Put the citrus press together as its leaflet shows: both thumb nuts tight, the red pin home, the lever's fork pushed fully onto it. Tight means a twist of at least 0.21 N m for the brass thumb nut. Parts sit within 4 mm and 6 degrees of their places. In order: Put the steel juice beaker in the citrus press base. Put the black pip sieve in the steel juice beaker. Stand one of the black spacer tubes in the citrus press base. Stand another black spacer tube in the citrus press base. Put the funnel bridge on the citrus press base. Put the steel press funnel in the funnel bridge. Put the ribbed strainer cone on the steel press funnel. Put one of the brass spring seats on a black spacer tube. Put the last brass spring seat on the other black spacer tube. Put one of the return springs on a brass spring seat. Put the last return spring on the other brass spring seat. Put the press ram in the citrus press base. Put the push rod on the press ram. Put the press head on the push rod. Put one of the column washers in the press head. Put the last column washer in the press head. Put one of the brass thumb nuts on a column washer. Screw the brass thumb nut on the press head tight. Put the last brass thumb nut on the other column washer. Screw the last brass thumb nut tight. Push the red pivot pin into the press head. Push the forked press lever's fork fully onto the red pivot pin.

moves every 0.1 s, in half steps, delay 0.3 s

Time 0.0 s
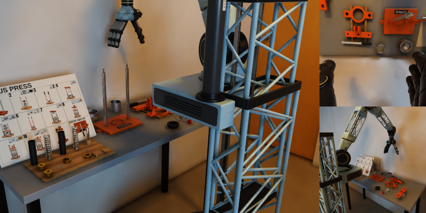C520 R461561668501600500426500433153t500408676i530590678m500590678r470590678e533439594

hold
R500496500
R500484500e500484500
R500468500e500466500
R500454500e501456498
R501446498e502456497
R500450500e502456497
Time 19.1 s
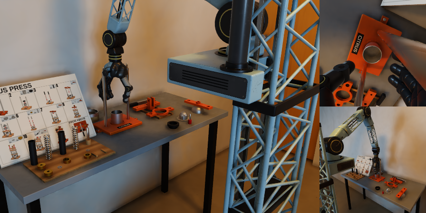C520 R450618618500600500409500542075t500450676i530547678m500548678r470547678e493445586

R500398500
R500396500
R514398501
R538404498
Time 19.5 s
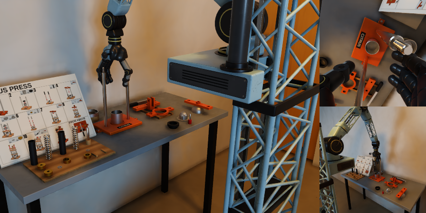C520 R451598618500600500409500542074t500450676i530547678m500548678r470547678e501432578

R564422497
R584442497500500500500
R598464497
R606478497500500500500
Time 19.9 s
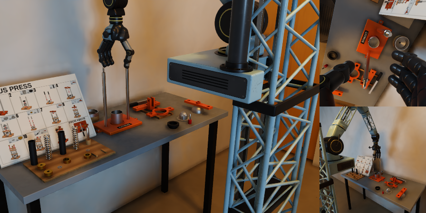C520 R454576618500600500409500542074t500450676i530547678m500548678r470547678e514419570

R607488496
R607496496500500500500
R607506496
R606516497500500500500
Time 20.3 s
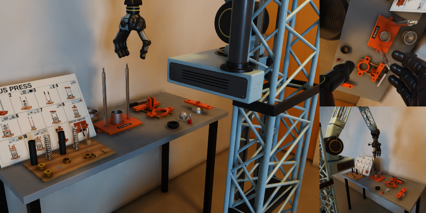C520 R474567617499600501409499542074t500450676i530547678m500548678r470547678e530410563

R601532497
R594548496
R581566497500500500500
R566582498
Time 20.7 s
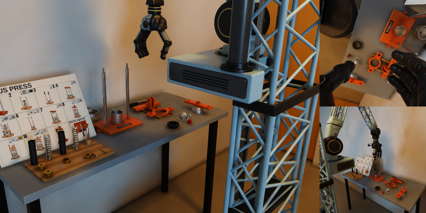C520 R497568616498600501409498542074t500450676i530547678m500548678r470547678e541406560

R548594498
R533600499
R520604500
R510606500
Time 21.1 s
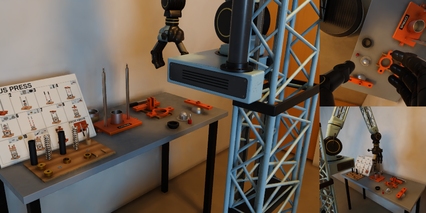C520 R515581615497600500409497542074t500450676i530547678m500548678r470547678e543408569

R502606501
R499602502503500500500
R500602500
R501604498
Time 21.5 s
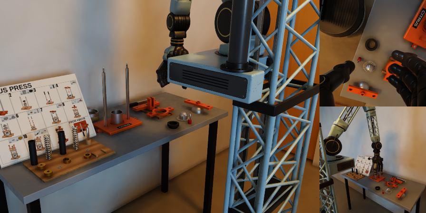C520 R520604615498600500409498542074t500450676i530547678m500548678r470547678e536422591

R500596500
R499578502
R500552500
R500524500
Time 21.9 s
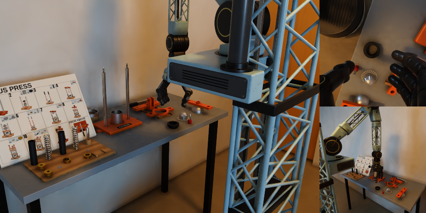C520 R520626615498600500409498542074t500450676i530547678m500548678r470547678e526441609

hold
hold
hold
hold
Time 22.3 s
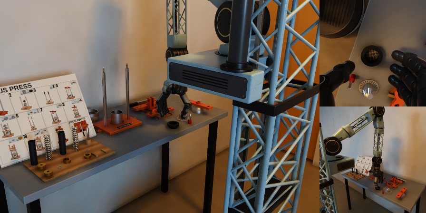C520 R520639615498600501409498542074t500450676i530547678m500548678r470547678e522453617

R499526494
R498552489
R497560493
R498548499
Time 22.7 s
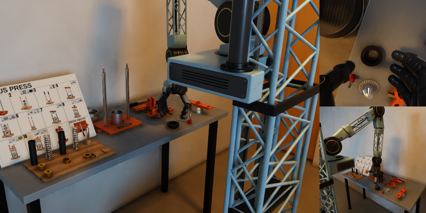C520 R520639615498600501409497542074t500450676i530547678m500548678r470547678e522453617

R501528498
hold
hold
hold
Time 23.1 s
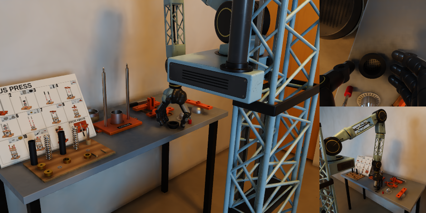C520 R519650613498600501409498542074t500450676i530547678m500548678r470547678e518464623

Rt500502500i500498500m500498500r500498500
Rt500505500i500495500m500495500r500495500
Rt500509500i500491500m500492500r500491500
Rt500511500i500489500m500489500r500489500
Rt500512500i500488500m500488500r500488500
